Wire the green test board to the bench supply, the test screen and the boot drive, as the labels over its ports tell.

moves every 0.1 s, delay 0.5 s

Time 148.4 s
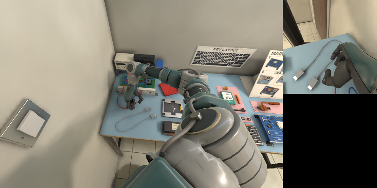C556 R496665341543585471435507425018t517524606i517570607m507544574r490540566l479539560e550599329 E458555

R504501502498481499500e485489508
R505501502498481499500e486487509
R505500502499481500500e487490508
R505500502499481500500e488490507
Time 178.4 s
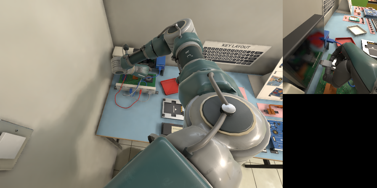C561 R505659382512584553599496485007t519530607i518561609m507544567r490542559l478541554e536572343 E460560

hold
R500499500
R500499501
R500499503500499499500
R500499504
R501499503
R501499502
R501499502
R500499502t499502498
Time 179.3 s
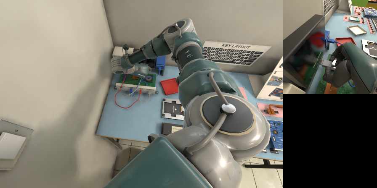C561 R505659382512584553599496485007t519530607i518561609m507544567r490542559l478541554e535572343 E460560

Rt499503498i501494497
Rm500501499r500501499l501500499
Rt500504498i501493497m500501498r500501498l500501498
Ri501492496m500500497
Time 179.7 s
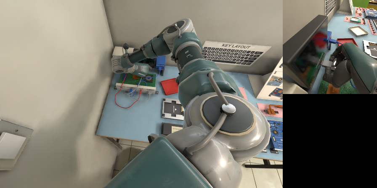C561 R505659384512584553599495486007t519530607i518561609m507544567r490542559l478541554e535572343 E460560

Rt501508496i502489494m500500498
Rt502516491i504482489m500499500l501500500
R500500500501501500500t503525485i506475482m500500501
Rt503526484i506474481m500501500
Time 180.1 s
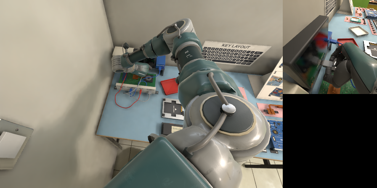C561 R505659385512584553599495486007t518531607i518561609m507544566r490542559l478541553e535572343 E460560

R500500500501501500500m500501499r500500499l500500499
R501500501501502501500
Rt503526483i506473480m500500499r500501499
R501499501501501500500
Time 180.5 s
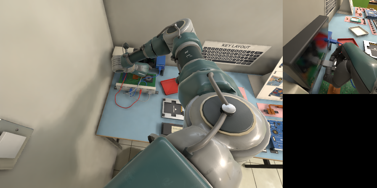C561 R505659385512584553599495486007t518531607i518561609m507544564r490543557l478542552e535572343 E460560

R501499501501502500500
R501499503501502500500
R501499504501503500500
R501499506501503500500
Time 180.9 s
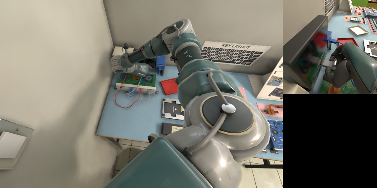C561 R505659385512583554599496484007t519531607i518561609m507545564r490542557l478542551e534572343 E460560

R501498508501503500500
R501498508
R502499507500502500500
hold
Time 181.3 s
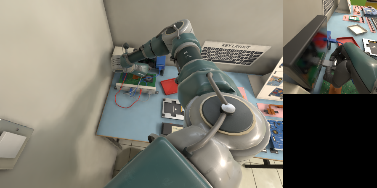C561 R505659385513583555598496482007t519531607i518562609m507545563r490543556l478542551e534573343 E460560

hold
hold
R502498503501499500500
R502499503502498500500
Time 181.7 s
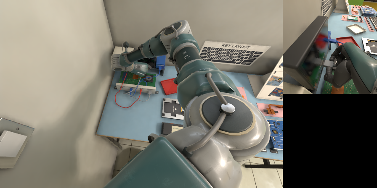C561 R505659387515582555598496479007t517532607i518562609m507545563r490543556l478542551e533573344 E460560

R502499503503498499500
R502499504503498499500
R502499505
R502498507501501500500
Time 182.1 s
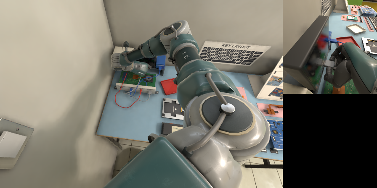C561 R505659387516583554597496478007t517532607i518562609m507545563r490543556l478542551e533573343 E460560

R502498508
R502498509
R502499506501501500500
hold
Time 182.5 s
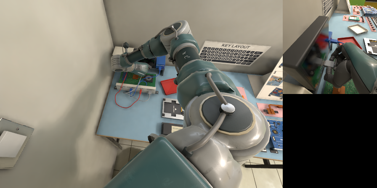C561 R505659387515581557598496481007t517532607i518562609m507545563r490543556l478542551e533573343 E460560

hold
R502498506501500500500
R502498506502499500500
R502499506503499500500
